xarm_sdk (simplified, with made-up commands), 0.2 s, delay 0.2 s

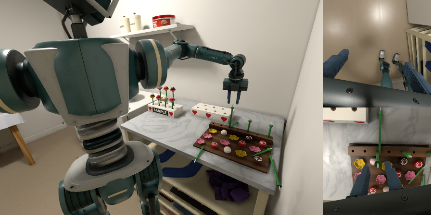R 45 -652 206, 9 -9 -99, -74 -68 0, 30. L 473 317 269, 0 0 -100, 0 -100 0, 110. Base. Camera -513 -33 508, 87 -32 -38, -38 -92 -8
right.set_servo_cartesian([44.6, -652.1, 205.9, -179.9, -7.2, -47.5])
right.set_gripper_position(233)
left.set_servo_cartesian([473.4, 317.3, 268.8, 180.0, 0.0, 0.1])
left.set_gripper_position(850)
base.move(0.0, 0.0, 0.0)

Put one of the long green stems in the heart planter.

right.set_servo_cartesian([41.8, -652.5, 173.3, -179.9, -7.2, -47.4])
left.set_servo_cartesian([473.3, 317.1, 269.0, 180.0, 0.0, 0.1])
base.move(0.0, -0.1, 0.0)
